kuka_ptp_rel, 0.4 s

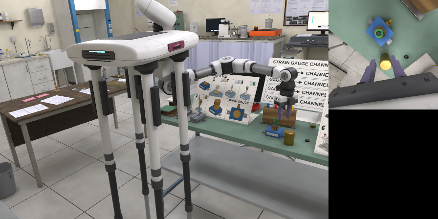R joints 40 102 97 72 77 88 -163, 394 -600 134, 1 0 -100, 79 -62 1, 39. Torso joints 673. Base. Camera -995 -805 696, 77 53 -35, 54 -84 -7

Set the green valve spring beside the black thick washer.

PTP_REL {A1 -9.08, A2 0.25, A3 -0.34, A4 8.94, A5 0.19, A6 -1.73, A7 0.84}
